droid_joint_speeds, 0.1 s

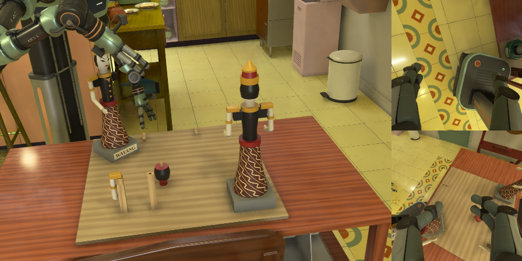R joints 20 64 102 95 -83 49, 525 -368 1156, 38 53 -76, 83 -55 3, 52, tips 0 -35 145, 12 34 146, -12 34 146. L joints -40 17 72 57 -20 62, 107 339 579, 29 -13 -95, 16 -97 19, 126, tips 0 75 145, 12 -74 147, -12 -74 147. Torso joints 785. Base. Camera 1169 -1405 1571, -37 81 -46, 92 39 -6

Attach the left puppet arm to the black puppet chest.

[-0.33, 0.27, -0.35, 0.23, 0.45, -0.26, 0.58, 0.000, 0.000, 0.000, 0.000, 0.000, 0.000, 0.000, 0.000, 0.000, -0.01, 0.00, 0.00, 0.00, 0.01, 0.00, 0.00, 0.000, 0.000, 0.000, 0.000, 0.000, 0.000, 0.000, 0.000, 0.000, 0.000, 0.000, 0.000, 0.00]
